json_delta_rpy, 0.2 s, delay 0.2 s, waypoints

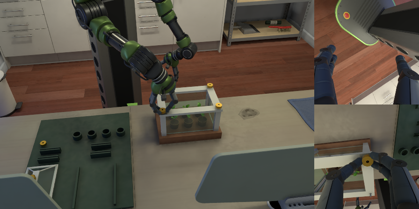R 568 -106 926, -2 -2 -100, -44 -90 2, 15, tips 0 -16 145, 12 15 146, -12 16 147. L 79 218 704, -28 -20 -94, -77 -53 34, 126, tips 0 75 145, 12 -74 147, -12 -74 147. Base. Camera 1292 -555 1640, -67 39 -63, 52 85 -3

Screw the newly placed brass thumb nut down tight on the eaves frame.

{"right": {"position": {"x": 0.0, "y": 1.1, "z": 1.3}, "rotation": {"roll": 0.9, "pitch": -1.1, "yaw": -41.9}, "grip": 0.00, "thumb": {"thumb_x": 0.0, "thumb_y": 10.4, "thumb_z": -3.8}, "index": {"index_x": 0.0, "index_y": -6.3, "index_z": -2.1}, "middle": {"middle_x": 0.0, "middle_y": -9.2, "middle_z": -3.1}}, "left": {"position": {"x": -0.3, "y": -0.4, "z": 0.2}, "rotation": {"roll": 0.5, "pitch": -0.2, "yaw": 0.1}}, "base": {"forward": -0.3, "left": -0.4, "turn_left": 0.0}}
